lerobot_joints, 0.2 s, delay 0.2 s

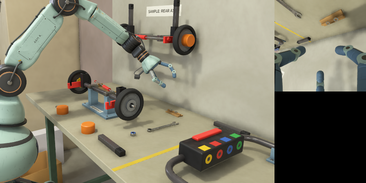R joints 8 21 92 -59 35 15, 603 -219 164, 43 -58 -69, 88 43 19, 70, tips 0 -43 145, 38 22 146, -37 21 146. Torso joints 157. Base. Camera -212 -1079 422, 58 78 -25, 81 -59 2
{"j1.pos": 8.3, "j2.pos": 20.7, "j3.pos": 92.5, "j4.pos": -59.5, "j5.pos": 34.9, "j6.pos": 15.2, "grip.pos": 49, "thumb_x.pos": 0.0, "thumb_y.pos": -42.7, "thumb_z.pos": 145.4, "index_x.pos": 37.7, "index_y.pos": 21.8, "index_z.pos": 145.6, "middle_x.pos": -37.0, "middle_y.pos": 21.4, "middle_z.pos": 145.8, "t1.pos": 157.0, "forward.pos": 0.0, "left.pos": 0.0, "turn_left.pos": 0.0}

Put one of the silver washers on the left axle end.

{"j1.pos": 12.2, "j2.pos": 22.1, "j3.pos": 91.8, "j4.pos": -46.4, "j5.pos": 26.7, "j6.pos": 23.8, "grip.pos": 49, "thumb_x.pos": 0.0, "thumb_y.pos": -42.4, "thumb_z.pos": 145.1, "index_x.pos": 37.6, "index_y.pos": 21.7, "index_z.pos": 145.7, "middle_x.pos": -36.9, "middle_y.pos": 21.4, "middle_z.pos": 145.9, "t1.pos": 157.0, "forward.pos": -0.2, "left.pos": 0.2, "turn_left.pos": 0.0}
